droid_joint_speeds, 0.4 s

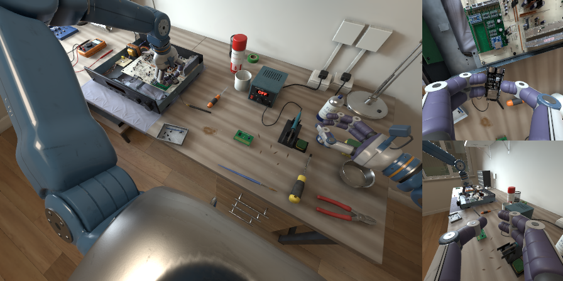R joints 149 24 127 -89 58 107, 517 -79 240, 41 90 -17, 91 -41 0, 19, tips 0 -18 145, 12 17 147, -12 18 147. L joints 148 43 90 -48 -49 165, 558 481 119, 15 7 -99, 94 -32 12, 22, tips 0 21 129, 12 -17 130, -12 -18 130. Torso joints 620. Camera 135 36 606, 44 27 -86, 52 -86 -1

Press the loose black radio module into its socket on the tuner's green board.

[0.00, 0.00, 0.00, 0.00, 0.00, 0.00, 0.85, 0.000, 0.000, 0.000, 0.000, 0.000, 0.000, 0.000, 0.000, 0.000, -0.41, 0.01, -0.73, 0.52, -0.39, -0.10, 0.95, 0.000, 0.000, 0.000, 0.000, 0.000, 0.000, 0.000, 0.000, 0.000, 0.000]
